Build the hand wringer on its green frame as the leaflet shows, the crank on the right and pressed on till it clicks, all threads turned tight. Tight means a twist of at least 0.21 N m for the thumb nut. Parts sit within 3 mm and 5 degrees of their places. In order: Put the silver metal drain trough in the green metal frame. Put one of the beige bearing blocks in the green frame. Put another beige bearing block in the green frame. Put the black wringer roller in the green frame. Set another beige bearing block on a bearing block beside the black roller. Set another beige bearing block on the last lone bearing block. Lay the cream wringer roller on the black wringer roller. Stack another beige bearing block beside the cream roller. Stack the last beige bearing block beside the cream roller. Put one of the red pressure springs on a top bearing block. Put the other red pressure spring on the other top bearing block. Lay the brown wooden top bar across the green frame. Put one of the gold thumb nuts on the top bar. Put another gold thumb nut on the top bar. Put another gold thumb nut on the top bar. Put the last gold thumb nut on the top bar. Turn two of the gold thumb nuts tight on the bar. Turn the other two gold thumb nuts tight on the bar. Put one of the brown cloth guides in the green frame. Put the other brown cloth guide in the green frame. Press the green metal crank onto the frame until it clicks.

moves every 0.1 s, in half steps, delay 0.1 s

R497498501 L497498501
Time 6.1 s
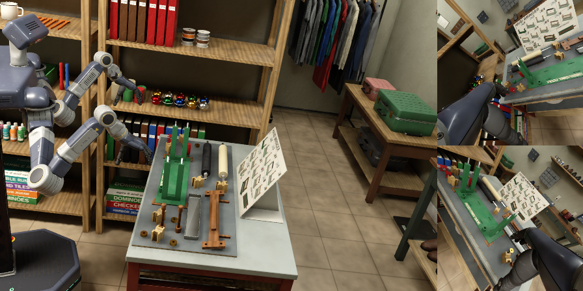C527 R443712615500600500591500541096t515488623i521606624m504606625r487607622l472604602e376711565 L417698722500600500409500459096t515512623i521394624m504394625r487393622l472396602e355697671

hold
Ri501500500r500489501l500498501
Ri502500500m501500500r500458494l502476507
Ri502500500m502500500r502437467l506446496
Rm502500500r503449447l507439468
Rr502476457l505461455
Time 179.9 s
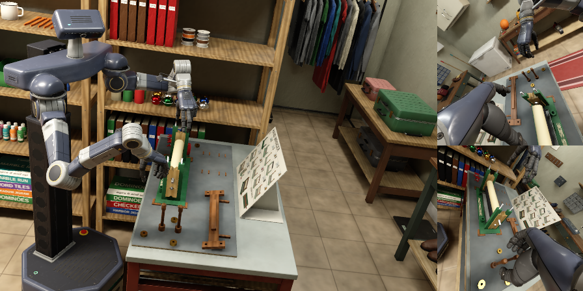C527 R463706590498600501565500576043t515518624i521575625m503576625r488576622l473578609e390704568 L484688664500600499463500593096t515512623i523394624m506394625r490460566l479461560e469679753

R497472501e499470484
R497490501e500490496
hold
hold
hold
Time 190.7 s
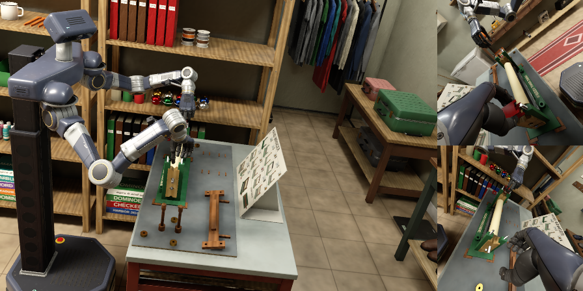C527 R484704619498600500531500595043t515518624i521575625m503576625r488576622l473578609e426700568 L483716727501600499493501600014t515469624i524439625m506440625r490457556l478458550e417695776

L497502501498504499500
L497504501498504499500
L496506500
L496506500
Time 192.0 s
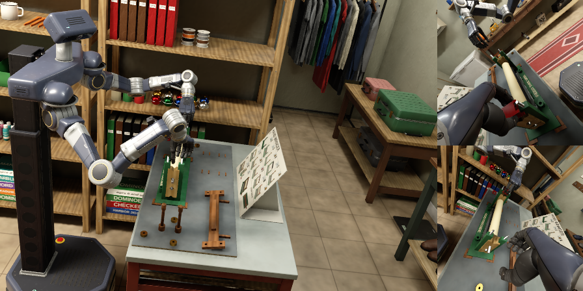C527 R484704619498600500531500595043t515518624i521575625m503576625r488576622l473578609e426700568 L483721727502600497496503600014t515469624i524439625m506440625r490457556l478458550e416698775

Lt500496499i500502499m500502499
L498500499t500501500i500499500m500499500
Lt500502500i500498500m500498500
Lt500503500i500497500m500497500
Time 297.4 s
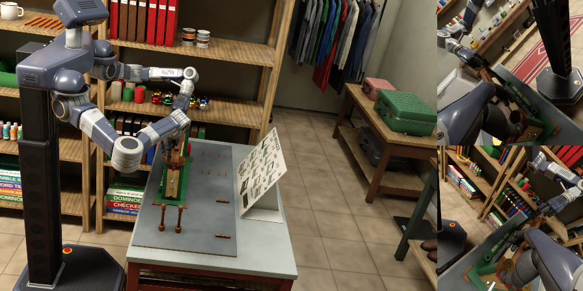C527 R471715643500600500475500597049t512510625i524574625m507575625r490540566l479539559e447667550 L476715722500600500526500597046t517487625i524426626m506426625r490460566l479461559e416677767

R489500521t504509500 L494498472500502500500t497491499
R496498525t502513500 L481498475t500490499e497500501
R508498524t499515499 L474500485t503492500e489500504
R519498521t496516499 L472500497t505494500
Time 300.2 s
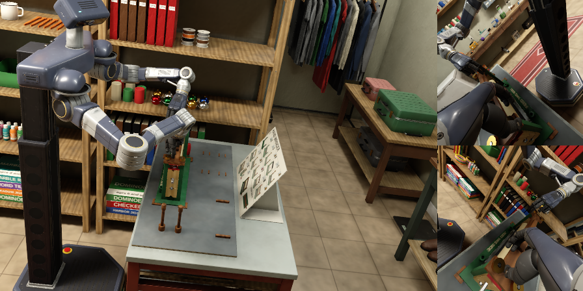C527 R476715644500600500475500597040t507520624i524574625m507575625r490540566l479539559e448667552 L472715724500600500527500596037t522478624i524426626m506426625r490460566l479461559e411678768

R475498492t505496501 L521498493t492503500
R475500501t505499501 L521498484t491501500
R478500509t506503500 L514498476t491497500e521494495
R482500513t505506500 L505498473t494494499e515494496
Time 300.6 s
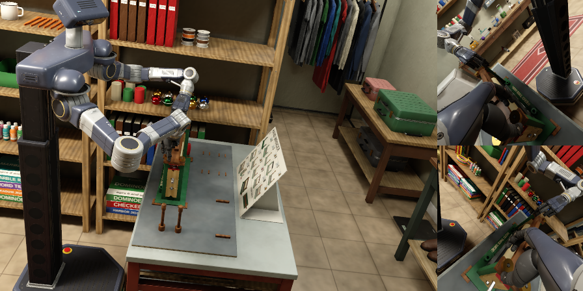C527 R471715643500600500475500597049t511511625i524574625m507575625r490540566l479539559e447667550 L476715722500600500526500596046t515487625i524426626m506426625r490460566l479461559e416677767

R486498511t504509500 L498498481t498493499
Rt503512499 Lt501494499
Rt502512499 Lt502496500
Rt500511499 Lt503497500
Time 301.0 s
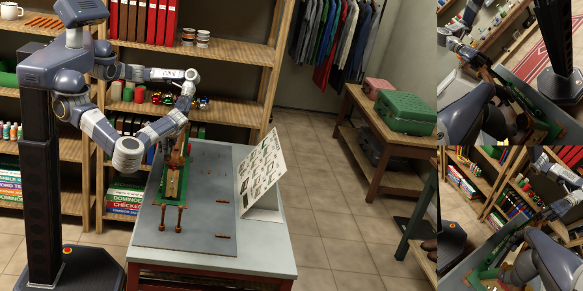C527 R469715645500600500475500597044t518516625i524574625m507575625r490540566l479539559e447667551 L477715719500600500527500596039t510481624i524426626m506426625r490460566l479461559e417676767

Rt499510499 Lt505497500
R501500507t497508499 L495500493t506498500
R500500518t496505499 L488500483t506498501
R506498523t495502499 L480500481t506499501
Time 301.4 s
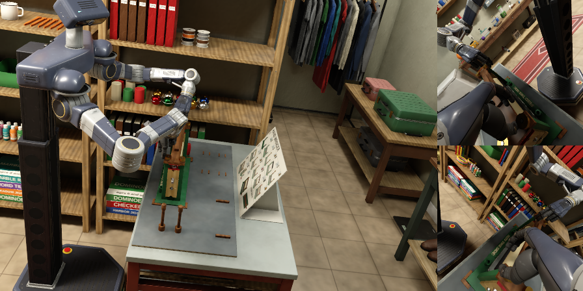C527 R469715647500600500475500597035t519524624i524574625m507575625r490540566l479539559e448667552 L476715718500600500527500596038t512479624i524426626m506426625r490460566l479461559e416677766

R515498523t495500500 L472500488t506499501
R524500514t494498500 L469500500t507499500
R528500503t495495501e510494512 L469500513t508502500
R525500490t496493501 L475500523
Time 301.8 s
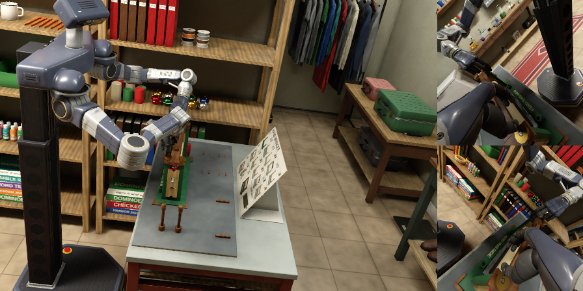C527 R473715650500600500475500597033t516527623i524574625m507575625r490540566l479539559e451667556 L472715717500600500527500596033t514474624i524426626m506426625r490460566l479461559e412679767

R523500480t496491501 L486502529t504508501
R516500472t499490501 L499502529t501509501
R505500467t501489501 L511498523t498504501e505488503
R492500467t502492501 L517496515t496501500e515484501
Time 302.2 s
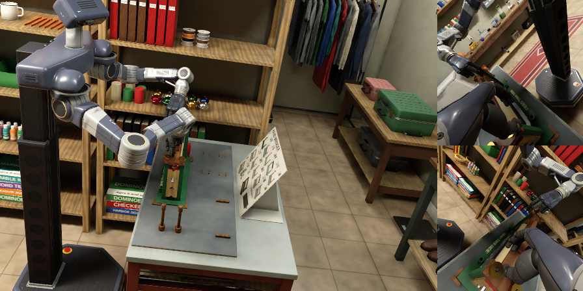C527 R477715647500600500474500597040t511520624i524574625m507575625r490540566l479539559e450667554 L470715723500600500527500596040t519481624i524426626m506426625r490460566l479461559e410678768

R479500474t503495501 L521498506t496499500
R472498484t503501500 L524498496
R470498496t502504500 L524498488t497498499
R472500506 L520500479t497496499
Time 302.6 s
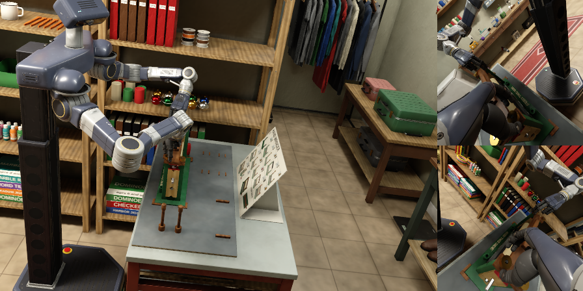C527 R473715642500600500475500597044t514515625i524574625m507575625r490540566l479539559e446667550 L475715724500600500527500596043t517484625i524426626m506426625r490460566l479461559e415676767

R477500515t501505500 L510498471t497495499
R484500523 L497498470
R492498529t500507499e517496520 L485498472t500496500
R503498530t499510499e520492523 L476500481t501497500
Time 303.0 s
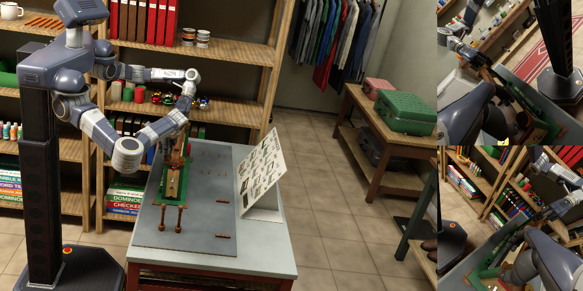C527 R469715645500600500475500597046t517514625i524574625m507575625r490540566l479539559e448667552 L477715718500600501527500596040t512481624i524426626m506426625r490460566l479461559e417677766

R515498523 L471500492t503498500
R526498515t494505499 L470500503e478500509
R532498507t490505499 L471500512t506501501
R536498496t488505499 L479502523t507503501
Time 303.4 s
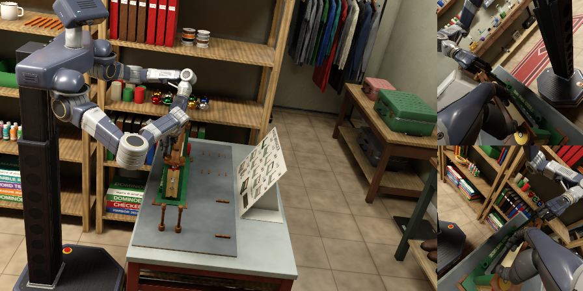C527 R472715650499600500475500597036t525524624i524574625m507575625r490540566l479539559e451667556 L470714717500600501527499596034t512475623i524426626m506426625r490460566l479461559e412678768

R533500483t485499500 L489502530t506506501
R522504473t487493501 L501502530t503506501
R508504466t491489501 L512500526t500507501
R493500461i500498501m500498500 L519496521t498502501i500501500m500501500
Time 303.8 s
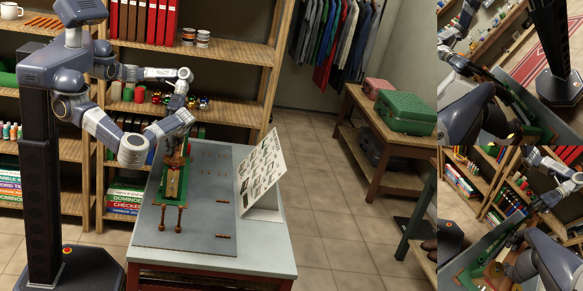C527 R477715646500600500475500597036t508523624i524574625m507575625r490540566l479539559e450668554 L471715724500600500527500596039t519480625i524426626m506426625r490460566l479461559e410678768

R482496460t504497501e478496469 L526494520t497501500
R482496469t507500501 L521496517t497498500
R492498485 L509498509
hold
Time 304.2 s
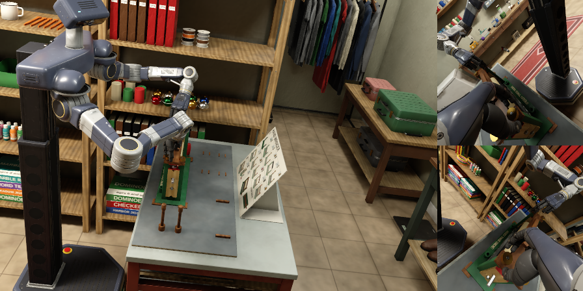C527 R475715639500600500475500597037t514521624i524572626m507573625r490540566l479539559e446667549 L475715727500600500527500596038t516480625i524427626m506427625r490460566l479461559e413676768

hold
Rt501500500
hold
hold
R498498499t500503499i499497499m500499499 Lt500496499i500502500m500501500
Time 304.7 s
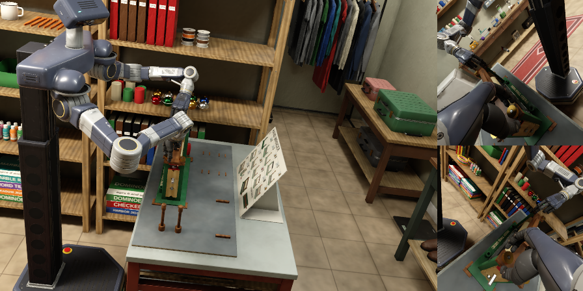C527 R475715639500600500474500597037t515521624i524572626m507573625r490540566l479539559e446667549 L475715727500600500527500596038t515480625i524427626m506427625r490460566l479461559e413676768

R500498500t500507499i499495499m500497499r500500499l500500499 L499498497500498500500t500490498i499505499m500504499r500500499l500500499
Rt500502500i500498500m500499500r500500501l500499500 Lt500496499i500502500m500501500r500501500l501500500
Rt500505500i500497500m500497500r500500499l500500499 Lt500492498i499504499m500504499r500500498l500500499
Rt500501501i500497500m500497501r500500501l500500501 Lt500500501i500503500m500503501r500500501l500500501
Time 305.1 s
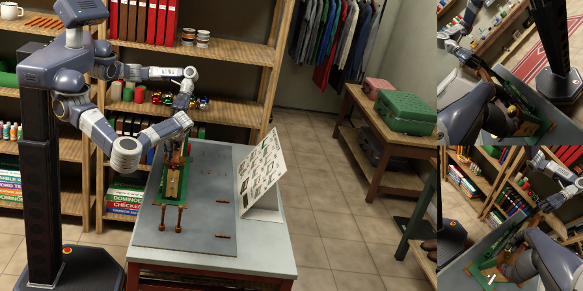C527 R475715640500600500474500597030t515525624i524569625m507571625r490540566l479539559e446667549 L475715727500600500526500597028t515473623i523430625m506429625r490460565l479461559e413676768

Rt500508500i500495500m500490500 Lt499496501i500509500m500510501
Rt500499500i500495500m500496500 Lt500496500i500502500m500501500r500500501l501500500
Rt500498500i500495500m500495500 Lt501483495i499506498m499505497r500500497l501500498
Rt500507498i500497499m499497499 Lt503471488i498511495m499509494
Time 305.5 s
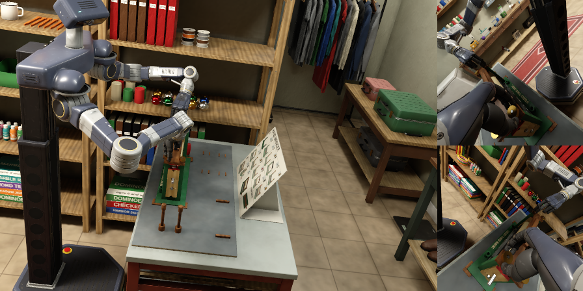C527 R475715640500600500474500597024t515526624i524564626m507565625r490540566l479539560e446667549 L475715727500600500526500597021t515471624i523435625m506435624r490460565l479461559e413676768

Rt502521494i499492497m499491496r500500497l500500498 Lt504469486i498514495m499511494r500500497l500500497
R497498496501504498500t503528491i498489496m499488495l501500497 L496498496500504500500t504468486i498518494m500514495r500500497
R497498496503522499500t503528490i498488496m500488495r500500497 L496496494500522500500i498519494m500513495r500500497l501500498
R496498498502542501500t502525491m500489495r500500497l501501497 L496496494500542500500r500500497l501499498e538466496
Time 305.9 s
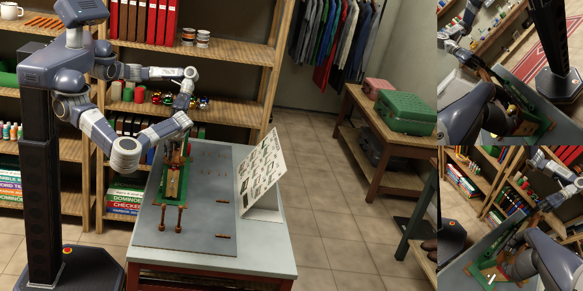C527 R475715640500600500482500598019t515529624i524563625m506563625r490540563l479539557e445667547 L475715727500600500533500595018t515469624i523435625m506437623r490460561l479461556e415676767

R498498499500560500500r500500497 L496498496500560500500r500500497l501499498e552430499
R498498499500572500500t505528489i497487495m499487494r500500497l500500498 L496498496500574500500i498517494m500511495l500500498e564410492
R498498499500576500500t508531487i497486494m499485493r500500497l500500498e484476479 L497498496500578500500r500499497l500500498e566408484
R499498497501576498500t510533486i497485494m499483492l500500498e488508492 L496498498500576500500e563412473
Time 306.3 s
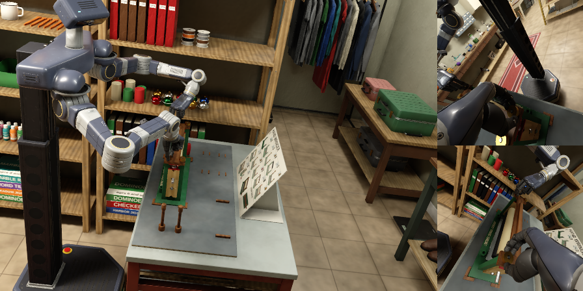C527 R475715640500600500532500595017t509530623i524562625m506563625r490540560l479540554e440663542 L475715727500600500575500566018t515469624i524436625m506437623r490460558l479460553e427658766

R501498498501568498500t513533486r500501497l500501498 L496498498500568500500e554428469
R498498499500558500500t514531487m499485493l500501498 L496498498500558500500r499499499l500499499e542444470
R497498501500550500500l500501498 L496498500500548500500
R496498500500546500500t515529488m500487494r500501499 L496498500500542500500e523482480
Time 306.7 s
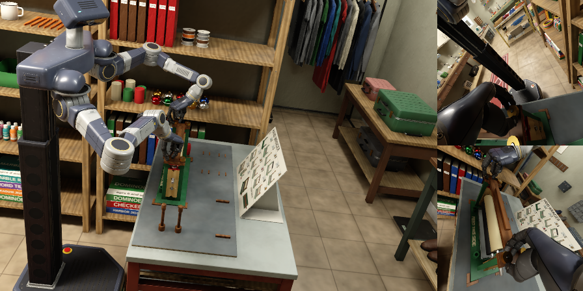C527 R476715639500600500573499568013t507533623i525562625m505559623r490541557l478541552e441666543 L475715727500600500597500522018t514469624i524436625m506437623r490459557l478459552e435646760

R495496502500542500500t516527489m501492496l500501499 L496498500500540500500t505468485r500498499l500499499
R495496502500540500500t517525491i496487496m501493497r499501499 L496498500502538501500
R495496502500526500500t518524491i496488496r499501499 L496496500502524501500
Rt519522492m499493497r499502499 L496498500500508500500
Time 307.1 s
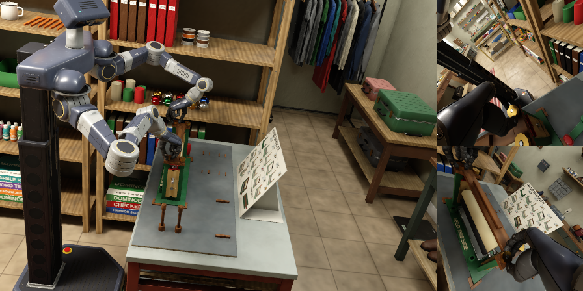C527 R476715638501600500587499549012t509533623i524563625m506557623r490542556l478542551e444669547 L475715727500600501600500500017t515469623i524435625m506437624r490457556l478458551e439644758

Rt518520493i496486495m499497499
Rt516518494i497486495m499500500r500501500
R496498503500500500500t515517494m500501501
Ri498487495
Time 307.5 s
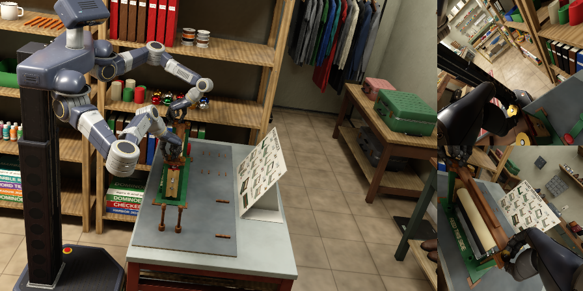C527 R476715638501600500587499549013t512533623i523563625m505557623r490543556l478542551e443669546 L475715727500600500600500500017t515469623i524435625m506437623r490457556l478458551e439644758

Rt514516494i498488496m501498499
hold
Rt512515495i498489496 Lt504471488i497516494m499510496
Rt505507498i499495498m500501500 Lt502486496i498507498m500505498
Rt499500500i500501500m499502501 Lt500501500i500499500m500499500
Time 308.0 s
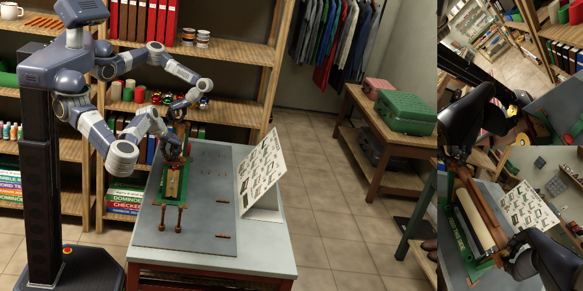C527 R477715638501600500587499549013t512532623i523563625m506555622r490543556l478542551e443669546 L475715727500600500600500500018t515469624i524435625m506437624r490457556l478458551e439644758

Rt500498500i500502500m499504501 Lt500502500i500498500m500498500
Rt501497500i500503500m500504501 Lt500502500i501497500m500497500
Rt503497500i500504500m500505501 L497498501t500502499i500496500m500496500
Rt504494500i500506500m500509501r500499502l500499501 Lt500505500m500495501r500501502l500501501
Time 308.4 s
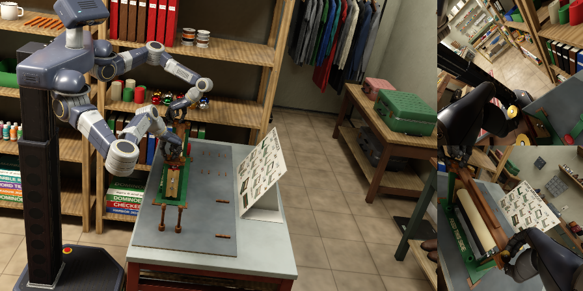C527 R476715639501600500587499549021t510528623i523567625m506560623r490543556l478542551e444669547 L475715727500600500600500500025t515474624i525432625m506434624r490457556l478458551e439644758

Rt505494501i500503501m500509502r500500504l501498505 Lt500505500r500502506l501502505
Rt504495501m501507502r500499504l500499503 Lt500503501r500501505l500502504
Rt502498501i501500500m501504501r500497504l501498505 Lm500499501r500501503l501502504
Rr500497504l501499504 Li499499500r500502504l500501504
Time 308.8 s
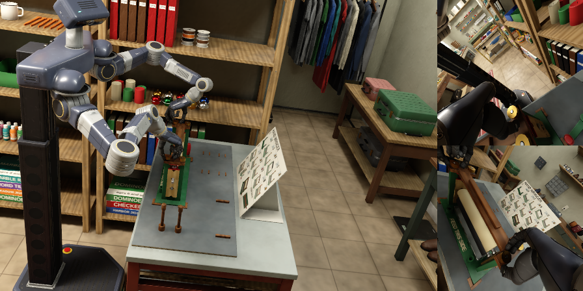C527 R476715639501600500587499549033t515522625i524570625m506570625r490541561l478540556e444669547 L475715727500600500600500500032t515478624i524430625m506430625r490459561l478461556e439644758

R495500502500492500500t500501500i500501500r500498504l501499504 L498498499500492500500m500499500
R493498505500482500500r500500502 L498498499500482500500m500499500l500499503
R494498504499470502500r500500502l500500502 L496500500500470500500r500500502l501500502
R496498500500458500500l500500501 L496500500500460500500
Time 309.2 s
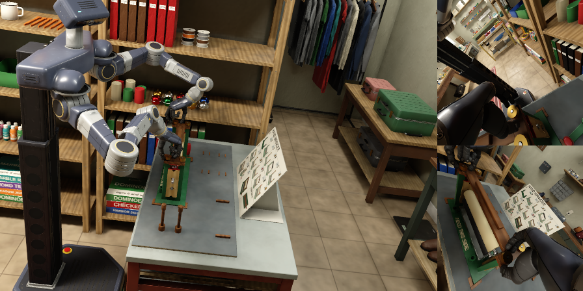C527 R475715640500600500577500564034t515522624i524571626m506570625r490540565l479539559e443668545 L475715727500600500598500517033t515478624i523429625m506429625r490461565l479461559e437646759

R496500498500452500500r500500502 L498498499501452498500r500499501e481506515
R496500498500450500500 L498498499501450498500
R498498499500450500500r500501501 L498498499500450500500e476504517
R498498499502450501500 L498498499498448499500
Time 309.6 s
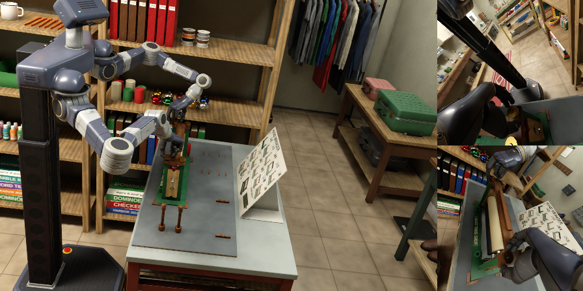C527 R475715639500600500547500588034t515522624i523571626m506570625r490540566l479539560e440664542 L475715727500600501584500554033t515478624i523429625m506429625r490460566l479461560e432647763

R498498499502448501500e503500504 L497498501498448499500
R498498499500448500500 L496500498500450500500
R498500499501448498500 L496500498500450500500e466500519
R498500499501448498500 L498498499498450499500
